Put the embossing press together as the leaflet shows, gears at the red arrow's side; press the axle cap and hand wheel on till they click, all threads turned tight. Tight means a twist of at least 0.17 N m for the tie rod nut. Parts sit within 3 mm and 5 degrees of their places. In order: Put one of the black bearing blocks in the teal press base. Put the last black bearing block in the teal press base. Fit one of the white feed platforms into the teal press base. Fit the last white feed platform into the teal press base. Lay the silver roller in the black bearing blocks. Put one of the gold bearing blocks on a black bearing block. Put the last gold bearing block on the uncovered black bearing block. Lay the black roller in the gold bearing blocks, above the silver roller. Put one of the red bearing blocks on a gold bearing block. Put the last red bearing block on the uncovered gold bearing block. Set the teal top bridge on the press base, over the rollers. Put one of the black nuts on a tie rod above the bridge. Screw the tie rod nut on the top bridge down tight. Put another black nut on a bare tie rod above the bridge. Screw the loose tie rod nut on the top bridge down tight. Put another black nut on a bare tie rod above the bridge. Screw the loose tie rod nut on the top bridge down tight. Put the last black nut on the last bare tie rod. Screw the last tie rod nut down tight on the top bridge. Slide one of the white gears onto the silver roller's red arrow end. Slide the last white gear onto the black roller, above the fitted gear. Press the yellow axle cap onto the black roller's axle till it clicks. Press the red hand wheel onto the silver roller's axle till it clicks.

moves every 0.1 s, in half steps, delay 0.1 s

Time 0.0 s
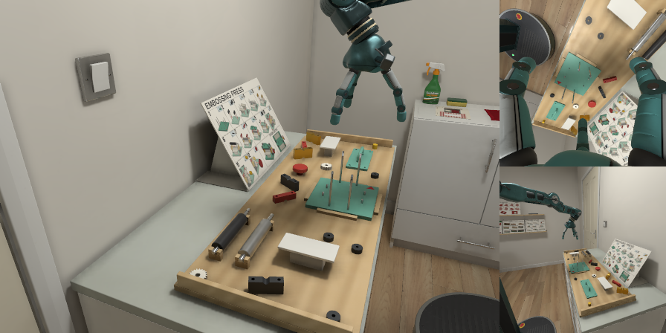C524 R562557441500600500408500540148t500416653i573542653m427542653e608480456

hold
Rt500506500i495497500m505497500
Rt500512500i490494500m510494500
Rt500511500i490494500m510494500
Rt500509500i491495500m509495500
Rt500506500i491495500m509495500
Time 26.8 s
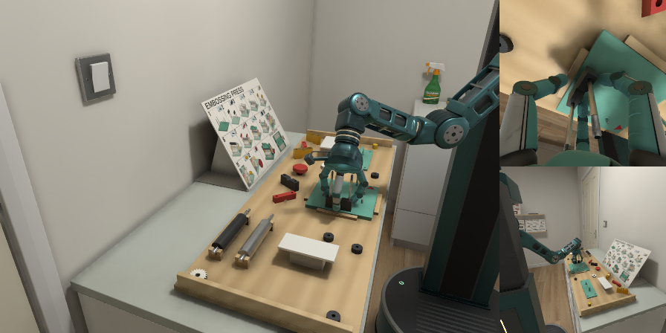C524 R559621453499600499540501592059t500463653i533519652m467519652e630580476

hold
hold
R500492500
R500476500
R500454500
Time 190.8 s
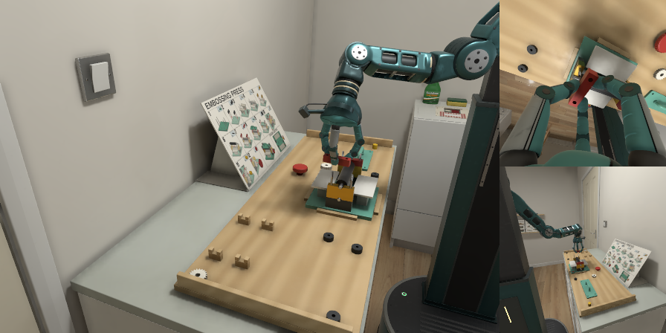C524 R557593455499600501544499590026t500486654i522512653m478513653e631534468

R515512489500490498500
hold
R498500498
hold
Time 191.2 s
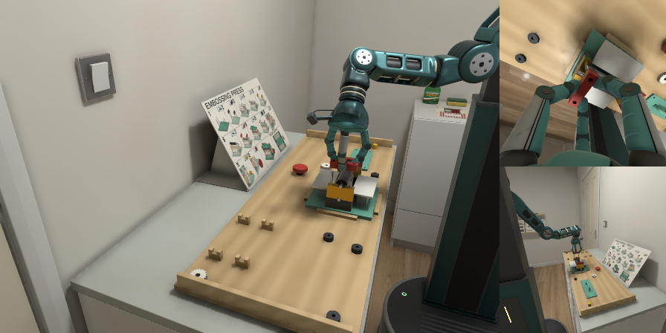C524 R559594454500600501540499592026t500486654i522512653m478513653e632535467

hold
hold
R498506500498500502500
R496512498496500502500
R498514498
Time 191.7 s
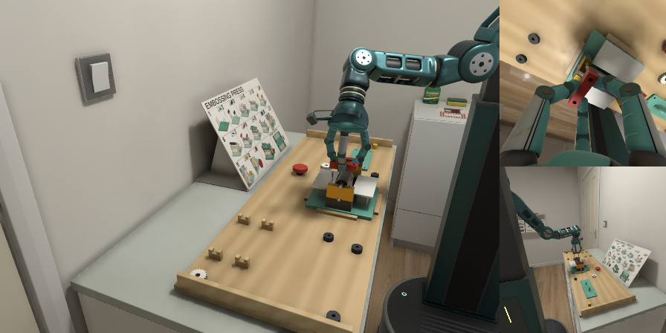C524 R559595453499600500540500591026t500486654i522512653m478513653e632535467

R498510498
R500510498
R502510500
R502508500
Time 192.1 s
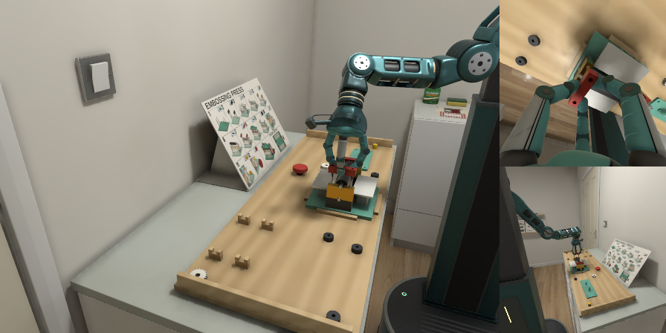C524 R558598453499600499540501591026t500486654i522512653m478513653e632534467

hold
hold
hold
R500518500
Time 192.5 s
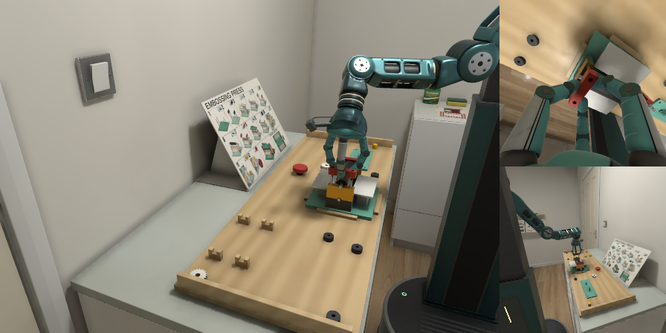C524 R559599453499600499540501591026t500486654i522512653m478513653e632534467

R500536500
R500536500
R500526500
R500514500
